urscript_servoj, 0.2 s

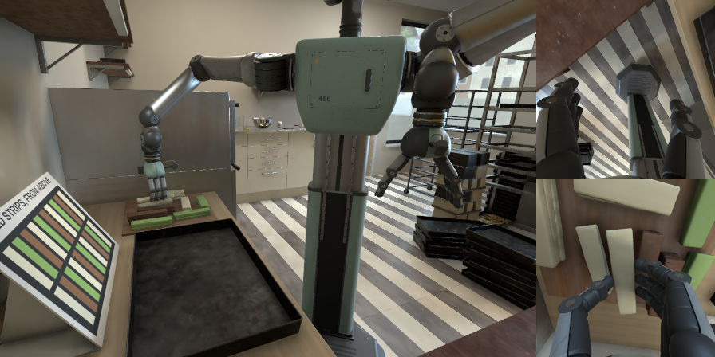R joints 72 118 -117 91 -47 6 13, 85 -711 84, -3 -3 -100, 62 78 -4, 28, tips 0 -25 145, 23 20 147, 0 20 146, -23 21 146. L joints 126 38 -125 139 -62 10 -85, 360 174 276, 0 0 -100, 0 -100 0, 126, tips 0 76 145, 23 -74 147, 0 -74 147, -23 -74 147. Torso joints 838. Base. Camera 1014 14 472, -93 -25 -27, -27 96 2
servoj([1.2516, 2.0523, -2.0405, 1.5909, -0.8271, 0.0967, 0.2274]) # right
rq_move(198) # right
set_thumb([0.000, -0.025, 0.145]) # right
set_index([0.023, 0.020, 0.147]) # right
set_middle([0.000, 0.020, 0.146]) # right
set_ring([-0.023, 0.021, 0.146]) # right
servoj([2.2003, 0.6612, -2.1770, 2.4338, -1.0859, 0.1804, -1.4761]) # left
rq_move(0) # left
set_thumb([0.000, 0.076, 0.145]) # left
set_index([0.023, -0.074, 0.147]) # left
set_middle([0.000, -0.074, 0.147]) # left
set_ring([-0.023, -0.074, 0.147]) # left
set_torso([0.838])
set_base([0.000, 0.000, 0.0000])

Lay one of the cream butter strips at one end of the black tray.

servoj([1.2516, 2.0159, -1.9843, 1.7142, -0.8906, -0.0124, 0.3930]) # right
rq_move(229) # right
set_thumb([0.000, -0.021, 0.144]) # right
set_index([0.023, 0.018, 0.146]) # right
set_middle([0.000, 0.018, 0.146]) # right
set_ring([-0.023, 0.018, 0.146]) # right
servoj([2.2001, 0.6597, -2.1762, 2.4334, -1.0856, 0.1806, -1.4747]) # left
set_base([0.000, 0.000, -0.0003])
